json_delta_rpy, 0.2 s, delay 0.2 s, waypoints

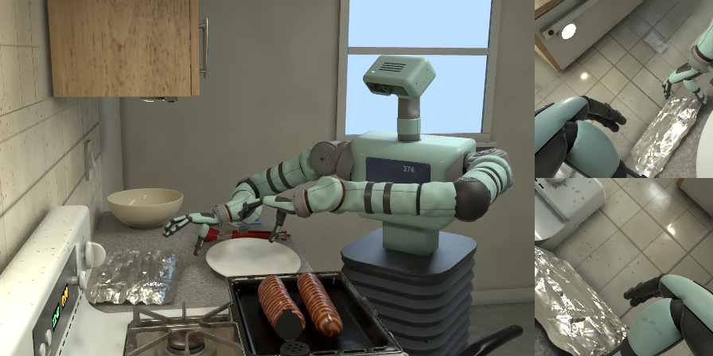R 500 -430 67, 52 -33 -79, 66 -43 62, 81, tips 13 -10 103, 18 89 104, 3 90 105. L 512 -169 161, 21 -52 -83, -31 77 -56, 75, tips 13 4 105, 18 -83 105, 3 -83 105. Camera 1599 646 562, -79 -57 -20, -59 81 1

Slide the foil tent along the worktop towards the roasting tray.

{"right": {"position": {"x": 14.9, "y": -11.6, "z": -25.0}, "rotation": {"roll": 0.0, "pitch": -0.1, "yaw": -0.4}, "thumb": {"thumb_x": -0.1, "thumb_y": 0.2, "thumb_z": 0.1}, "index": {"index_x": 0.0, "index_y": -0.1, "index_z": 0.0}}, "left": {"position": {"x": 0.4, "y": 0.7, "z": -0.3}, "grip": 0.91, "thumb": {"thumb_x": 0.1, "thumb_y": 0.0, "thumb_z": 0.0}, "index": {"index_x": 0.1, "index_y": 0.0, "index_z": 0.8}, "middle": {"middle_x": 0.0, "middle_y": 0.2, "middle_z": 0.0}}}
